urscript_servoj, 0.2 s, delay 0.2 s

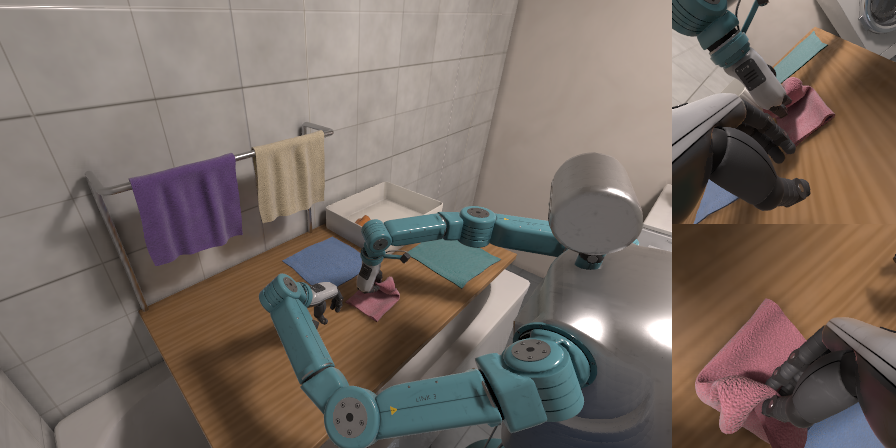R joints 103 -16 -90 43 79 -87 -32, 578 53 63, 15 -64 -75, 9 77 -63, 4, tips 13 30 125, 22 49 125, 5 50 125. L joints 73 47 -40 76 108 -87 -62, 570 256 97, 2 -22 -97, -10 97 -22, 30, tips 15 -24 125, 21 -69 126, 4 -69 126. Torso joints 186. Base. Camera 99 693 762, 61 -60 -51, -71 -71 -1
servoj([1.8017, -0.2849, -1.5622, 0.7524, 1.3775, -1.5212, -0.5542]) # right
rq_move(244) # right
set_thumb([0.013, 0.030, 0.125]) # right
set_index([0.022, 0.049, 0.125]) # right
set_middle([0.005, 0.050, 0.125]) # right
servoj([1.2666, 0.8210, -0.6901, 1.3337, 1.8809, -1.5142, -1.0849]) # left
rq_move(174) # left
set_thumb([0.015, -0.024, 0.125]) # left
set_index([0.021, -0.069, 0.126]) # left
set_middle([0.004, -0.069, 0.126]) # left
set_torso([0.186])
set_base([0.000, 0.000, 0.0000])

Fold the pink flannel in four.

servoj([1.7805, -0.3350, -1.5477, 0.6731, 1.3729, -1.4812, -0.5861]) # right
rq_move(255) # right
set_thumb([0.016, 0.044, 0.121]) # right
set_index([0.020, 0.043, 0.123]) # right
set_middle([0.005, 0.046, 0.123]) # right
set_thumb([0.015, -0.023, 0.124]) # left
set_middle([0.004, -0.070, 0.125]) # left
